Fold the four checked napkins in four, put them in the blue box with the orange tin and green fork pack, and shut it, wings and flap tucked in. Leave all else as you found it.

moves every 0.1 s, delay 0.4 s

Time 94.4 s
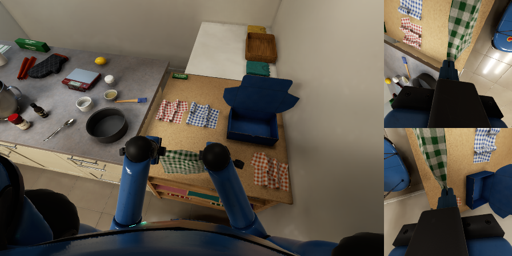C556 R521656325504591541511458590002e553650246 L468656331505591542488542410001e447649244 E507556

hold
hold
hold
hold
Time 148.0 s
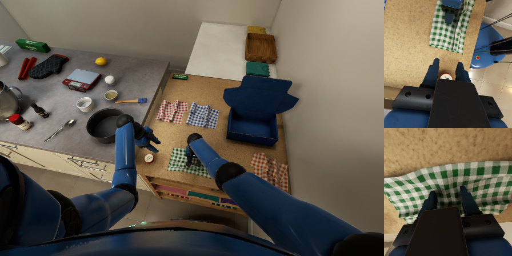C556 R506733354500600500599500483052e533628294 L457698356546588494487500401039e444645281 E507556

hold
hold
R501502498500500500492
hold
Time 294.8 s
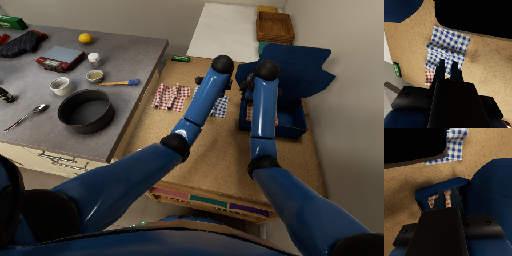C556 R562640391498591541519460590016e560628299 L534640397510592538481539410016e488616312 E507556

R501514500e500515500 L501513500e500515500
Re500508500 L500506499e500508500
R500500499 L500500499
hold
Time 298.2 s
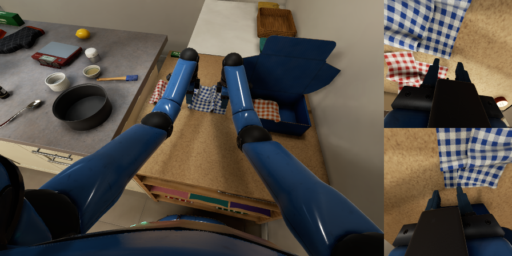C556 R541655394500600500512500599039e549609316 L499655402500600500488500401039e474606327 E507556

R502505501500503500500 L505504501500502497500
R502507502500504500500 L507507502499502495500
R503510502500505500500 L510509503499502493497
R504511503500506500500 L511511503499503493497
R504513503500506500500 L512512503499503492500
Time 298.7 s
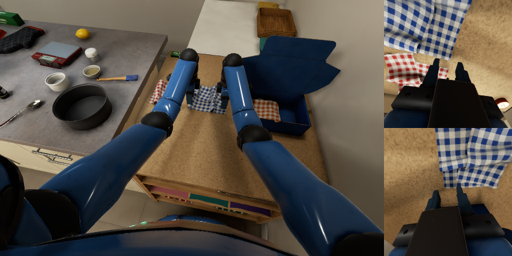C556 R542657395500600500514500599039e549609316 L500656402502600500486500401039e474606327 E507556

R504513503500506500500 L513512503499503492500
R504512502500506500500 L513511503499503492495
R504510502500505500500 L511510503499503493500
R503508502500504500500 L508507503499502494500
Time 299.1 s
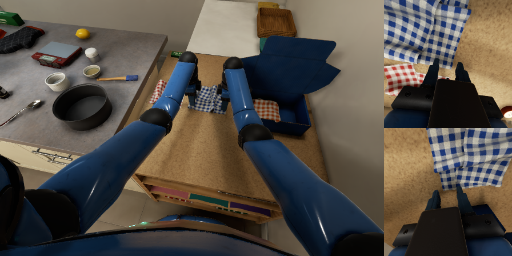C556 R543662396500600500523500597039e550608317 L505662404513599497482500402039e474603329 E507556

R502506501500503500500 L505504501499501496500
R501503501 L503502501500501498500
hold
hold
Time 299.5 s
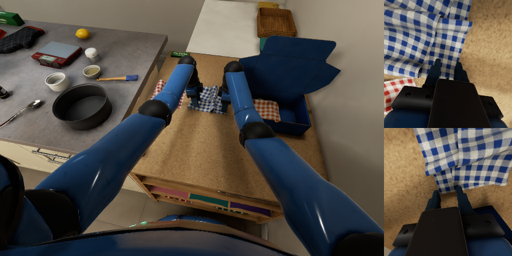C556 R545667397500600499531501595039e551606318 L510666405523597494478500402034e474596333 E507556

hold
R500500499
L500500499
R500502500501501500500 L500502499
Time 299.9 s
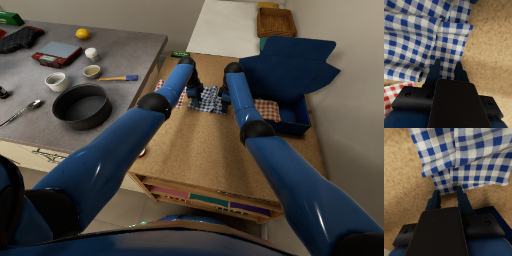C556 R545668397500600499531501595039e551605318 L511667405525597494477500403034e474593334 E507556

R500503500 L500504499
R501504500 L500505499
R501504501 L500504499500499500500
L500502500
R500501500 L500501500
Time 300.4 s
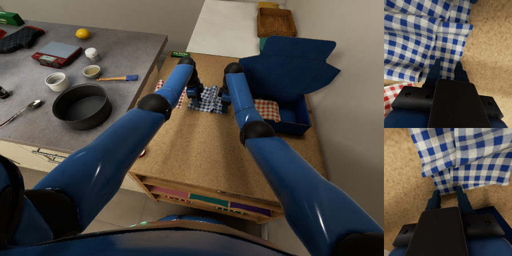C556 R545668397500600500532500595039e551606317 L511667405525597494477500403034e474593334 E507556

hold
hold
hold
R500502499
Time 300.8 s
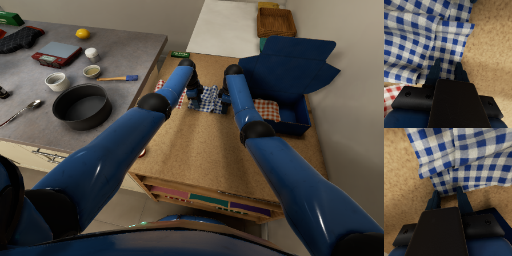C556 R545670397500600500532500595039e551606318 L511669405525597494478500402034e474592334 E507556

R500504499
R500504500
R500503500
R500502500500500500497
R500502500500500500496
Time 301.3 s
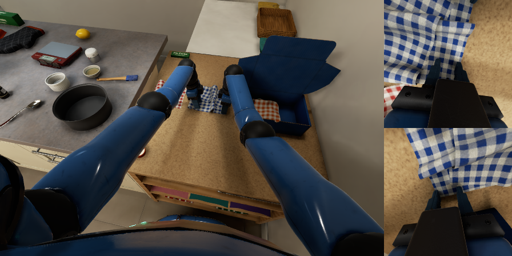C556 R545671397500600500532500595039e551606318 L511669405525597494478500402034e474592334 E507556

R500503500500500500509
hold
hold
R500503500500500500497
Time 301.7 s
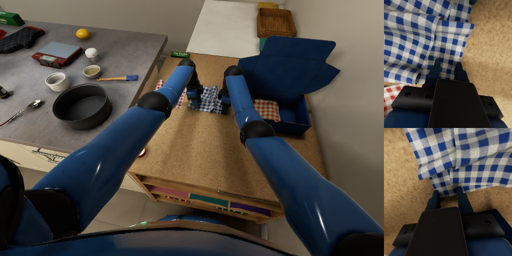C556 R545671398500600500532500595039e551605318 L511669405525597494478500402034e474592335 E507556

R500503499500500500497
R500503499500500500493
hold
R500503500500500500492
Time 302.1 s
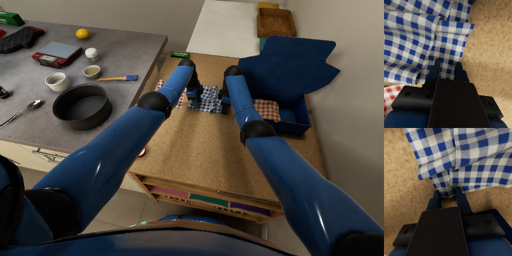C556 R545671398500600500532500595038e551605318 L511669405525597494478500402034e474592335 E507556

hold
R500503500500500500496
hold
R500502499500500500496
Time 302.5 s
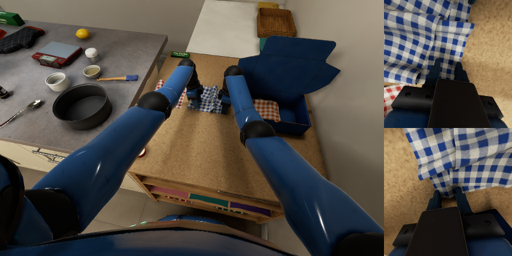C556 R545671398500600500532500595027e551606318 L511669405525597494478500402034e474592335 E507556

hold
R500502500500500500496
hold
R500503499500500500496
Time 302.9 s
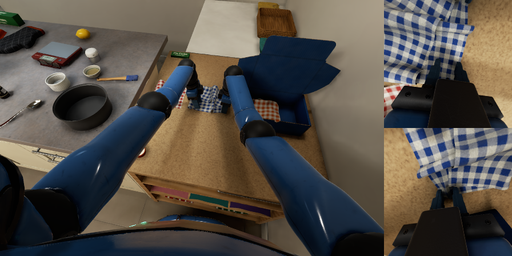C556 R545671398500600501532500595019e551606318 L511669405525597494478500402034e474592335 E507556

hold
R500503499500500500497
hold
R500503499499500500497
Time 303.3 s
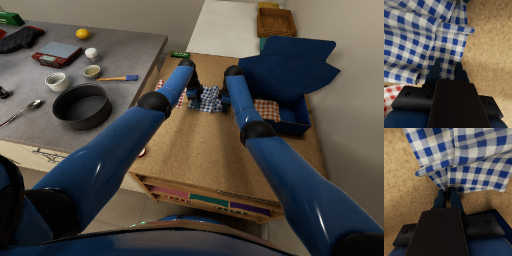C556 R545671398500600501532499595012e551606318 L511669405525597494478500402034e474592335 E507556

hold
hold
hold
hold
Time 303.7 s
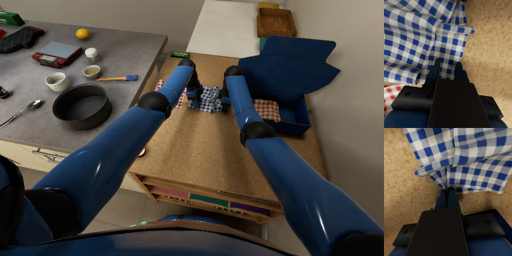C556 R545671398499600501532499595003e551606318 L511669405525597494478500402034e474592335 E507556

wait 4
R500504499
hold
hold
R500500500
R500499499
R501496498500500499500
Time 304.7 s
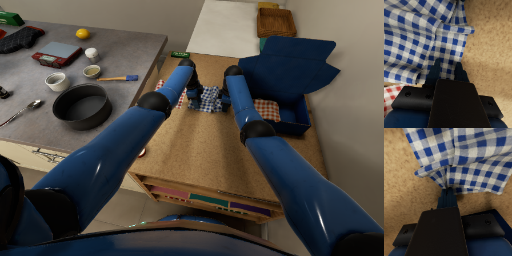C556 R545671398499600501532500595002e551605318 L511669405525597494478500402034e474592335 E507556

R503492497
R504491497
R506494496
R508496495499500500500
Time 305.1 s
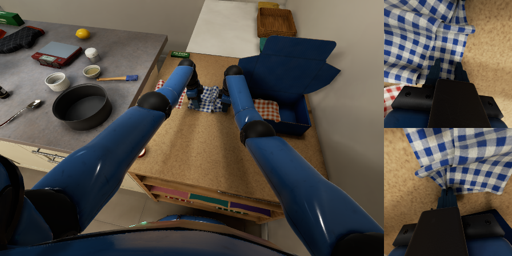C556 R545670397500600500532500595002e551606317 L511669405525597494478500402034e474592334 E507556

R508498496
R507499497
R505500497
hold
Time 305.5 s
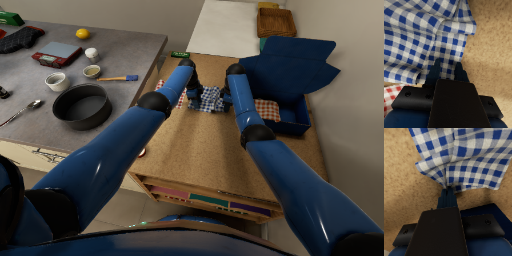C556 R548668396500600500532500595002e553609316 L511669405525597494478500402034e474592334 E507556

hold
R500499500
hold
hold
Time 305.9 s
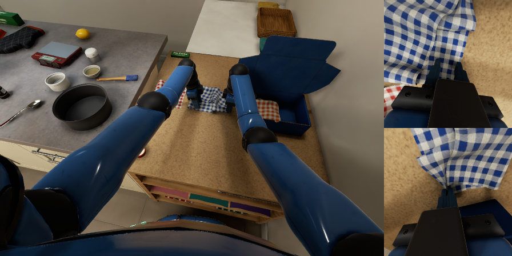C556 R550667395500600500532500595002e554610315 L511669405525597494478500402034e474592334 E507556

hold
R500499499
R501499499
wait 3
L500501500
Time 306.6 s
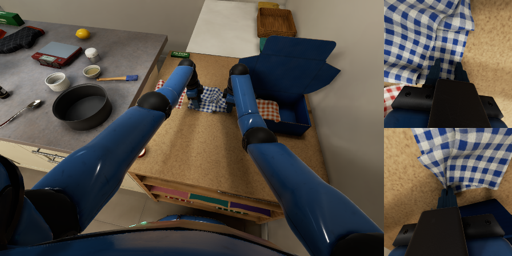C556 R550667395500600500532500595002e554610315 L511669405525597494478500402034e474592334 E507556

L500503500
L500503499
hold
L500501500
hold
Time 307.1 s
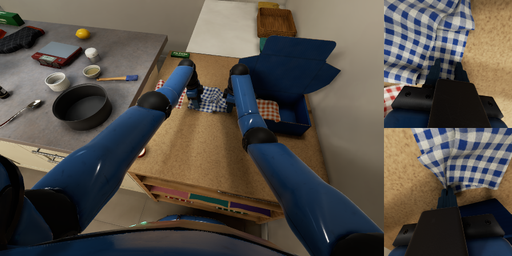C556 R551667395500600500532500595002e554610315 L511670405525597494478500402034e474590335 E507556

hold
hold
L502501499
L506501498
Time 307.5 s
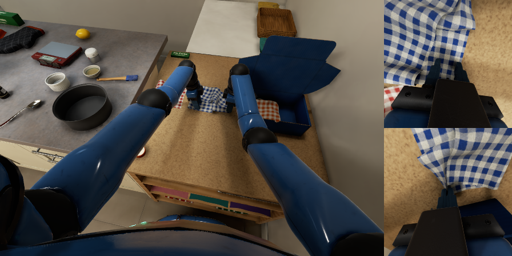C556 R551667395500600500532500595002e554610315 L511670405525597494478500402034e474589335 E507556

L508500497
L507500498
L505500499
hold
